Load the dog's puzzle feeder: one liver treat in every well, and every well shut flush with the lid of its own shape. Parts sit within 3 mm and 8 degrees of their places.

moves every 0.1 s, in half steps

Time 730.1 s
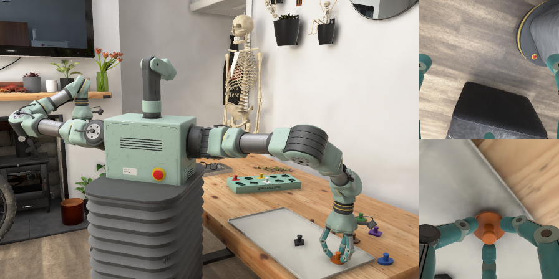C513 R606651492500600500431500428032t500476646i520512647m479512646e562553455 L357587625500600500597500474142t500582647i571459647m429459647e314563583

hold
R498498498500498500500t500504500i496497499m503498500
R498498498500496500500i495497499
Rt500504500m503498500
Rt500504500i496498500m504498500
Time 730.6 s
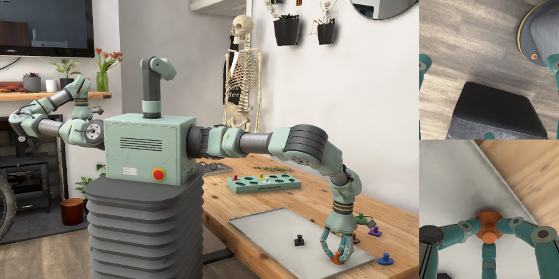C513 R606651492500600500432500427025t500480646i517510646m481511646e562553455 L357587625500600500597500474142t500582647i571459647m429459647e314563583

Rt500504500i496498500
R500496498t500504500m504498500
R500484498500502500500t500504500i496498500m504498500
R498466502500504500500t500504500i496498500m504498500e491488495
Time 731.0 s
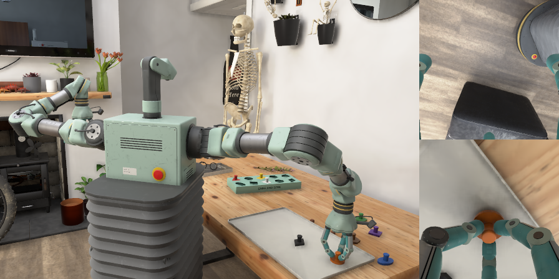C513 R606651492500600500432500426016t500484646i513508646m485509646e562553455 L357587625500600500597500474142t500582647i571459647m429459647e314563583

R493440519t500504500i496498500m504498500e489474498
R487422543t500501499i499499499m501499499e492464503
R476424575t500511494i485491490m514491491e509464519
R469440603t500522486i473484478m527484479e525476528
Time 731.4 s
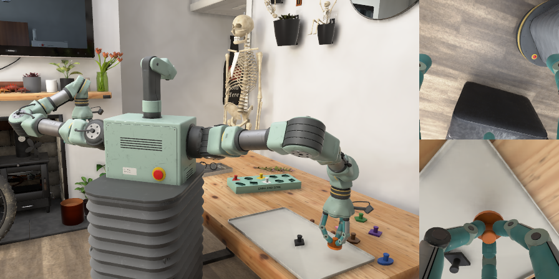C513 R604639499500600500431500428011t500487646i511507646m488507646e561547455 L357587625500600500597500474142t500582647i571459647m429459647e314563583

R464460620t500528481i467480470m533481471e544492541
R463476626e553504548
R461486627i469481472m532482473e563518560
R461494627
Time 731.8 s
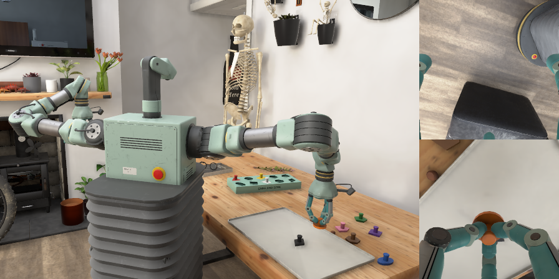C513 R598634521500600500431500428008t500488645i509506645m489507645e569547463 L357587626500600500597500474142t500582647i571459647m429459647e314563583

R461496627
R461498627
R461498627
R461498627
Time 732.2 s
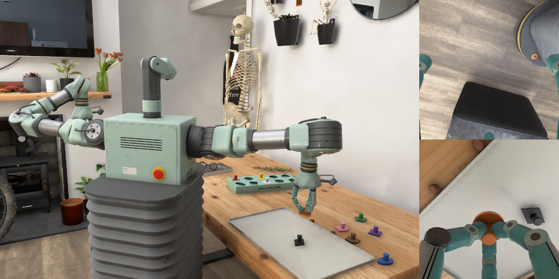C513 R592634544500600500431500428008t500488645i509506645m489507645e582553478 L357587626500600500597500474142t500582647i571459647m429459647e314563583

R461498627
R461498628
R461498628
R461498628
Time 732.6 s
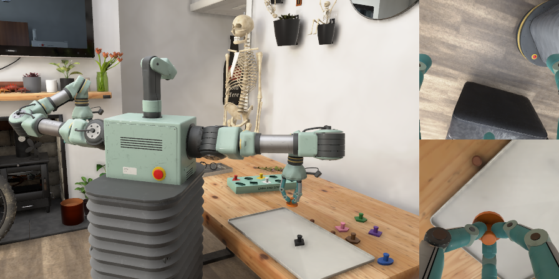C513 R585634567500600500431500428008t500488645i509506645m489507645e592563498 L357587626500600500597500474142t500582647i571459647m429459647e314563583

R461498627
R461498627
R461496627e506554641
R459496627e496546641
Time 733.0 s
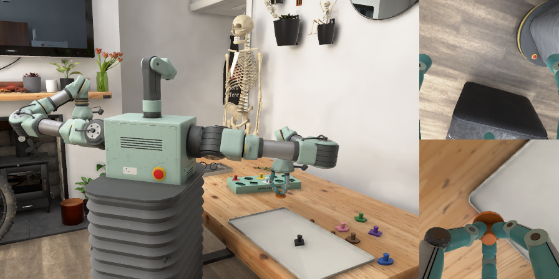C513 R578634590500600500431499428008t500488645i509506645m489507645e596575522 L357587626500600500597500474142t500582647i571459647m429459647e314563583

R461496627e486534642
R459498627
R461498627
R461498627i470479472
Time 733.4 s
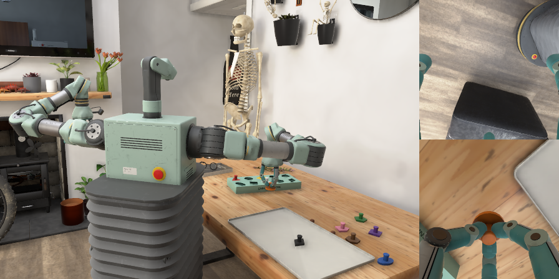C513 R572634613500600500431499428008t500488645i509506645m489507645e593581546 L357587626500600500597500474142t500582647i571459647m429459647e314563583

R463498626
R461498627
R461496627
R461496627
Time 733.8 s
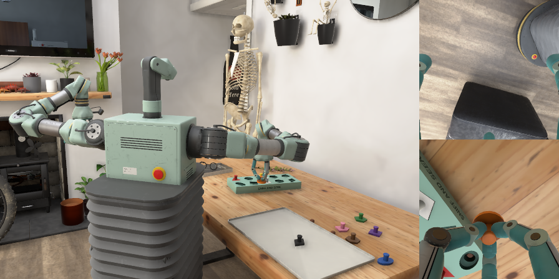C513 R565634636500600499431499428008t500488645i509506645m489507645e584582568 L357587626500600500597500474142t500582647i571459647m429459647e314563583

R463498626
R463498624
R464502620i474482476m523475476
R467504611t500523484i475488478m520481479
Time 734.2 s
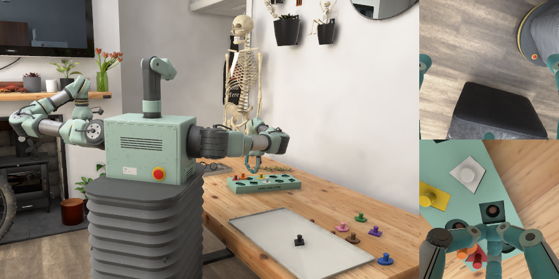C513 R559634658500600499431499428000t500491643i503499641m500508641e569579589 L357587626500600500597500474142t500582647i571459647m429459647e314563583

R475506588t500497503i505506506m491497506
R481508556t500498503i503505506m492496506
R492506526t500500502m494495504
Rt500504501i499501503m501495501
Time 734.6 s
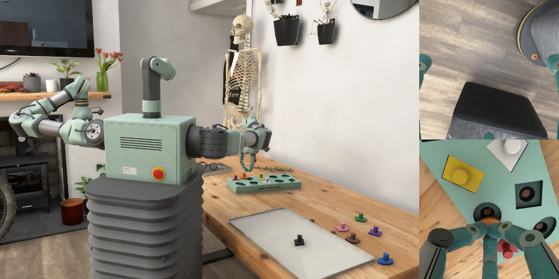C513 R555636671500600499431499428003t500489646i506503645m492506647e555578601 L357587626500600500597500474142t500582647i571459647m429459647e314563583

Rt500505500i497499500m504497500
R502498498t500505500m504498500
Rt500510495i487493492m512493492
Rt500521487i474485480m526485480
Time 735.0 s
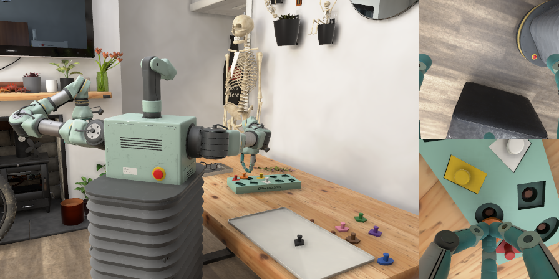C513 R555636672500600500431500428000t500493647i506504647m494504648e555578601 L357587626500600500597500474142t500582647i571459647m429459647e314563583

R499496496t500525483i469482473m531482473
R501486494t500515489i479488482m521488482
R498474488t500496497i499499495m501500495
R488466466t500484500i514508500m486508500
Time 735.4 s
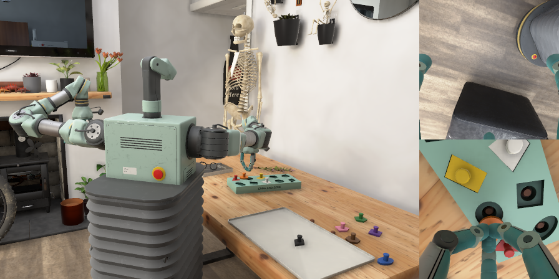C513 R555634671500600500431500428000t500492645i506503646m494503646e556577600 L357587626500600500597500474142t500582647i571459647m429459647e314563583

R473466436t500484501i515509501m485509501
R464476407t500487502e575518438
R457486394
R455498392
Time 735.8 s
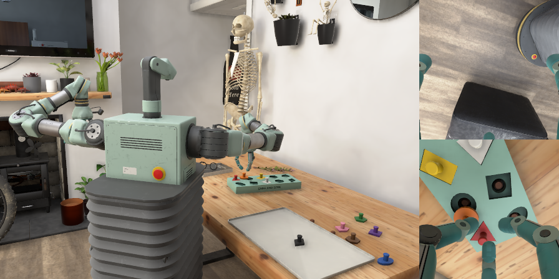C513 R549630658501600501431501427030t500476647i520511647m480511647e568579590 L357587626500600500597500474142t500582647i571459647m429459647e314563583

R459502402i501501500
R469508424
R479510451
R490508475
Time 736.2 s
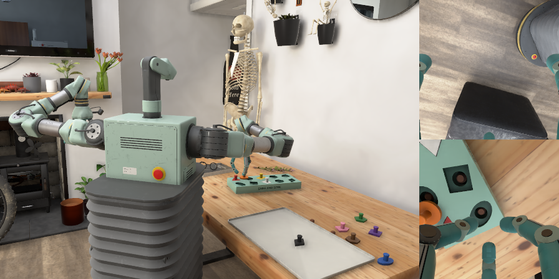C513 R543631644501600501431501428032t500476647i520512647m479512647e575582582 L357587626500600500597500474142t500582647i571459647m429459647e314563583

R496504489
hold
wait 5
R502498498
hold
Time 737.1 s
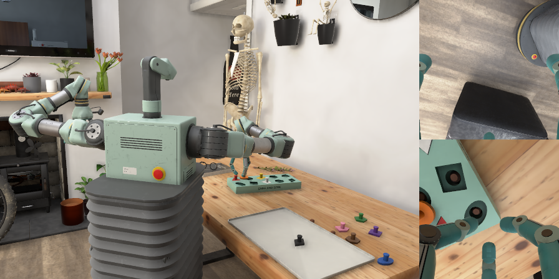C513 R542632643500600500431500428032t500476647i521512647m479512647e575583582 L357587626500600500597500474142t500582647i571459647m429459647e314563583

hold
R502486498
R502474502
R509464527
R514466556
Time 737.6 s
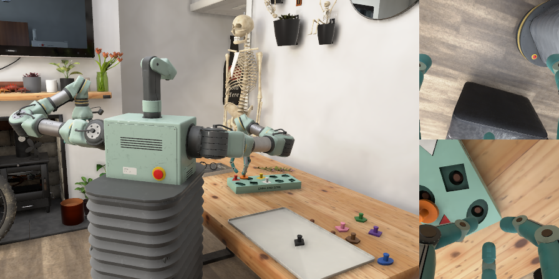C513 R542629643500600500431500428032t500476647i521512647m479512647e575580583 L357587626500600500597500474142t500582647i571459647m429459647e314563583

R521476588
R524488603
R527500607
R525506599
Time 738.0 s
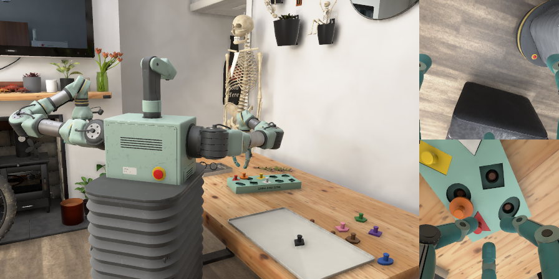C513 R546626661499600499431499428032t500476647i521512647m479512647e565575594 L357587626500600500597500474142t500582647i571459647m429459647e314563583

R518514570
R511518541
R507514517
hold
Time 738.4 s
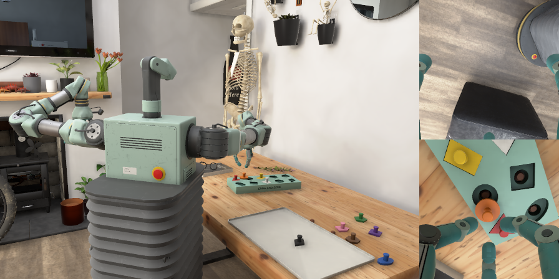C513 R549629672500600499431499428032t500476647i521512647m479512647e555574601 L357587626500600500597500474142t500582647i571459647m429459647e314563583

hold
hold
hold
R499510496
R499524496
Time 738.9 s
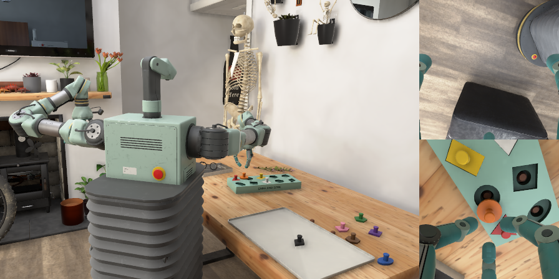C513 R549630672500600500431500427032t500476647i521512647m479512647e555575601 L357587626500600500597500474142t500582647i571459647m429459647e314563583

R499548496
R499560496
R499558496
R500542498
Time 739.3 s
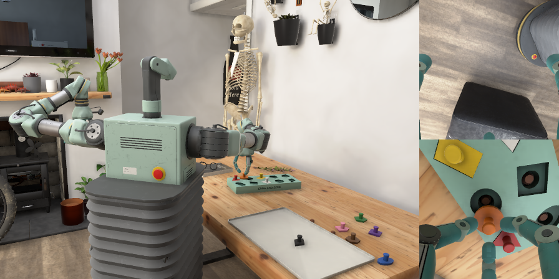C513 R549638672500600500431500428032t500476647i521512647m479512647e554580601 L357587626500600500597500474142t500582647i571459647m429459647e314563583

R502520498
hold
R501498496
hold
hold
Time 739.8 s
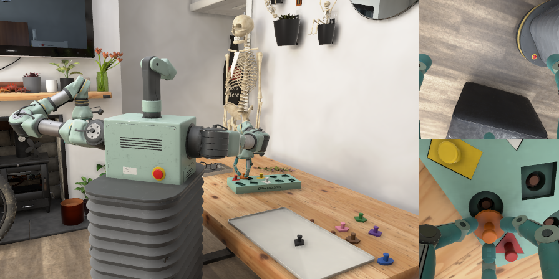C513 R549642672500600500431500427032t500476647i521512647m479512647e554582601 L357587626500600500597500474142t500582647i571459647m429459647e314563583

Rt500505500i496498500m505498500
R501498496500498500500
R499498496500496500500t500505500i496497500m505498500
Rt500505500i496497500m505497500
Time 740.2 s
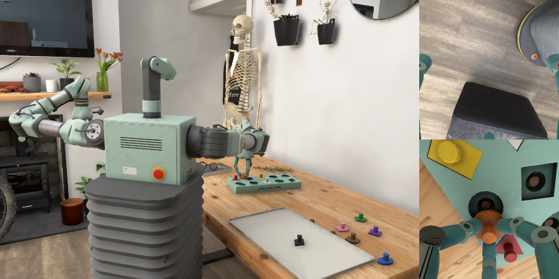C513 R549642672500600500432500427023t500481647i517510647m483510647e554582601 L357587626500600500597500474142t500582647i571459647m429459647e314563583

Rt500505500i496497500m504497500
R502496498t500505500i495498500m505497500
R502484498500502500500t500505500i495498500m505497500
R504472497500504500500t500505500i495498500m505497500
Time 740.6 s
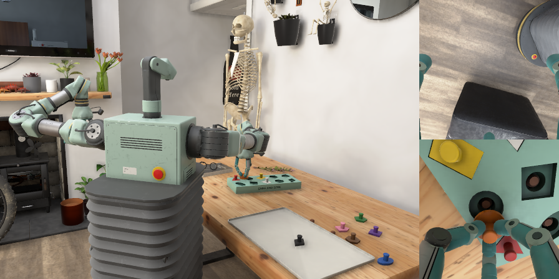C513 R549641672500600500432500427012t500486647i513508647m488507648e554582601 L357587626500600500597500474142t500582647i571459647m429459647e314563583

R517456495t500505498i493495496m508495496
R532450495t500516490i479487485m521488484
R537468494t500526482i468481472m532481471
R532492495t500528480i466481469m534481468
